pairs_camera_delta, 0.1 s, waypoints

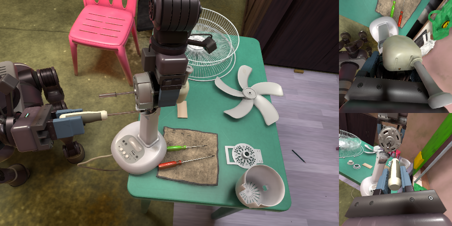R -192 18 457, 96 -13 24, 28 43 -86, 25. L -16 -55 491, -14 70 70, 28 71 -65, 74. Camera 1447, 10 -51 -86

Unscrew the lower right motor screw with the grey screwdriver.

R: position x=+5 y=-2 z=-2 rotation rx=-30.0 ry=+4.0 rz=-7.7 grip=-25 | L: position x=-5 y=+0 z=-4 rotation rx=-0.3 ry=-0.5 rz=+1.0 grip=-9
